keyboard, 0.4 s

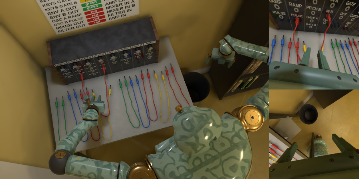R 403 1303 653, 1 100 0, 97 -1 -24, 110. L -287 1312 462, -1 64 77, 100 -2 3, 23. Base. Camera 2227, -5 93 36, 100 6 0

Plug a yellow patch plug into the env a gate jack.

L> d35 f19 s21 e5
